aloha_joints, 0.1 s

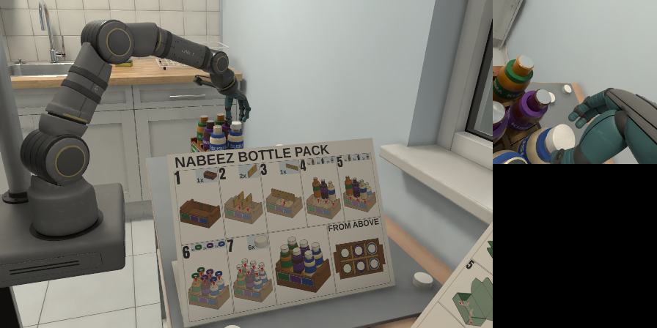R joints -39 28 -8 81 7 34 -4, 527 316 184, 0 0 -100, 84 54 0, 42, tips 13 12 105, 18 66 105, 3 67 105. Torso joints 487. Base. Camera 219 -835 540, 26 88 -39, 96 -28 2
[-0.672, 0.492, -0.138, 1.421, 0.115, 0.588, -0.076, 0.52, 0.013, 0.012, 0.105, 0.018, 0.066, 0.105, 0.003, 0.067, 0.105, 0.487, 0.000, 0.000, 0.000]

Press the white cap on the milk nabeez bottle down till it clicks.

[-0.666, 0.475, -0.134, 1.415, 0.120, 0.615, -0.079, 0.53, 0.013, 0.012, 0.105, 0.018, 0.066, 0.105, 0.003, 0.067, 0.105, 0.487, 0.000, 0.000, 0.000]
